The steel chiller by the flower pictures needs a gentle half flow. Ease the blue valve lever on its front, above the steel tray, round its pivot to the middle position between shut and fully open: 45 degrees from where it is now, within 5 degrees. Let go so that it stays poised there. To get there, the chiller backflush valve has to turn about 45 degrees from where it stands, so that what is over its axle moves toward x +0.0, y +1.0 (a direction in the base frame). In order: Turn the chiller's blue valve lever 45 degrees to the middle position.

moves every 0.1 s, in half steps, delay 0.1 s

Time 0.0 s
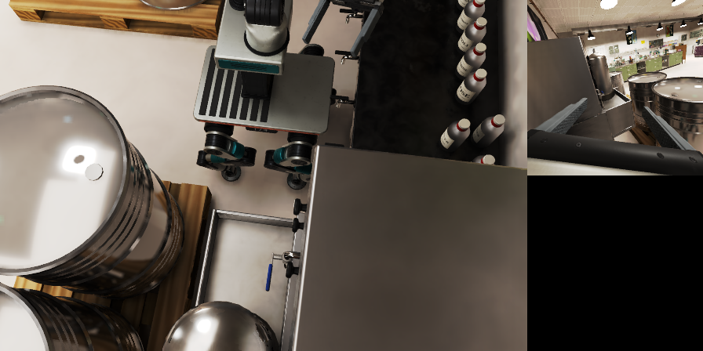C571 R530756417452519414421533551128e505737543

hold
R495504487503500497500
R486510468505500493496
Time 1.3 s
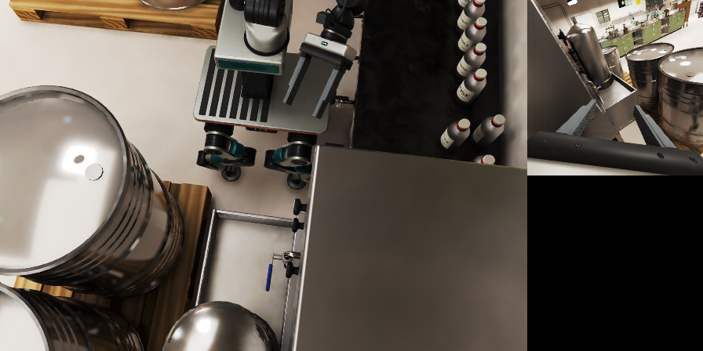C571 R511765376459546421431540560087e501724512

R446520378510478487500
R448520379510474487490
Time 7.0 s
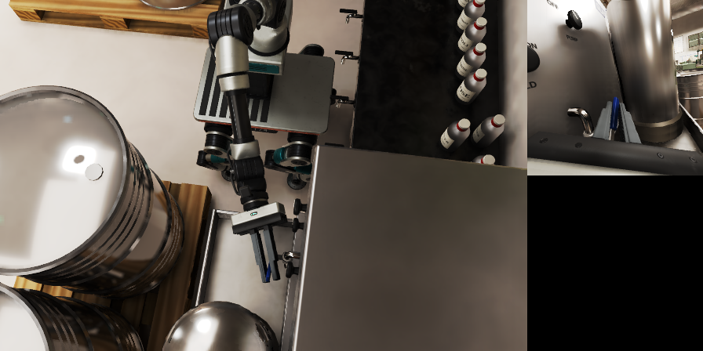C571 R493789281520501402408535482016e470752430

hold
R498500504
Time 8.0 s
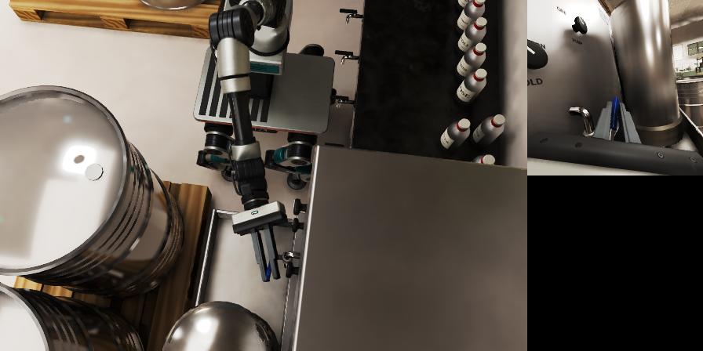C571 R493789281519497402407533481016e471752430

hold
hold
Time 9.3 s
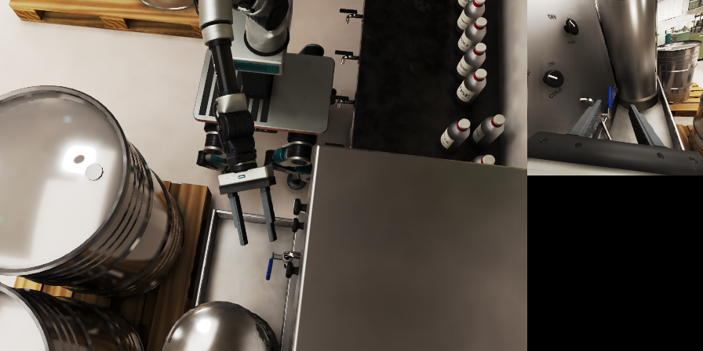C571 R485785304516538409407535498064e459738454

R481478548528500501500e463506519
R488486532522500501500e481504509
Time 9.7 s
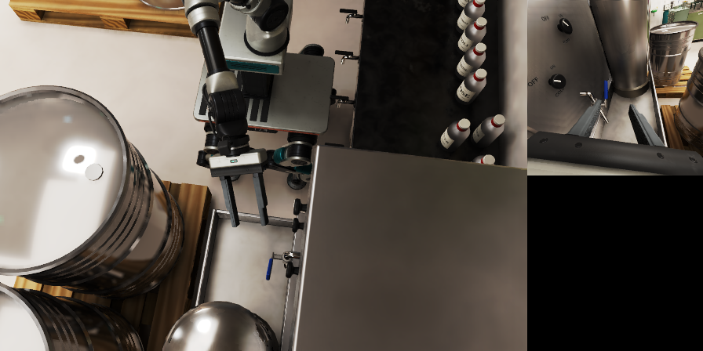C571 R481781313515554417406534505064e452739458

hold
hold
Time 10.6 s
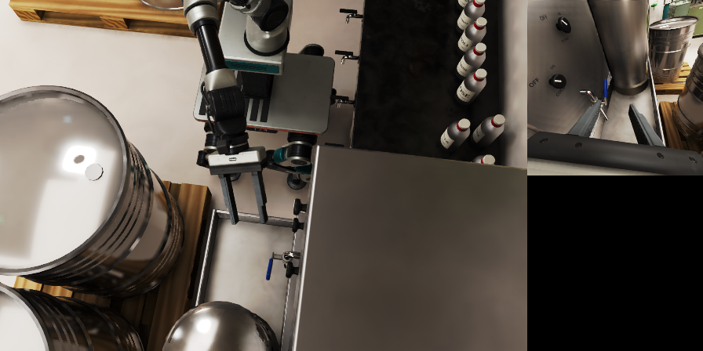C571 R481780314515556418406534506064e452739458

done
